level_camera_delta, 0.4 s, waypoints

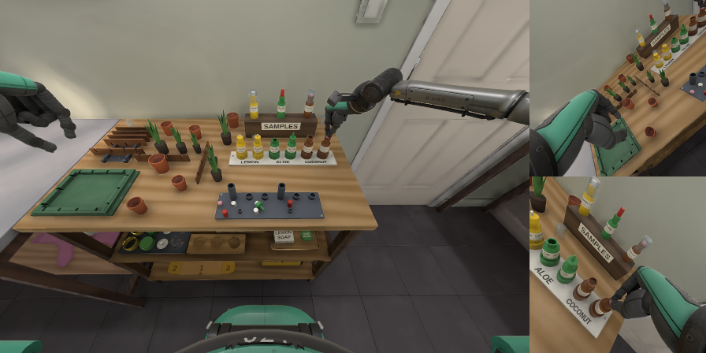R 220 353 516, -1 100 2, -27 -2 96, 0, tips 14 39 125, 17 50 125, 6 44 68, -10 41 60, -22 41 55. L -369 190 260, 0 100 0, -18 0 -98, 11, tips 14 -29 124, 15 -66 125, 7 -43 74, -10 -40 66, -21 -39 60. Base. Head 0 42. Camera 465, 0 75 67, 100 0 0

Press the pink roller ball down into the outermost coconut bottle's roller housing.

R503505499497500499500t502510497i501492497m500500500r500500500l500500500 L501500504500500500499t500500500i500500500m500500500r500500500l500500500 B500500500
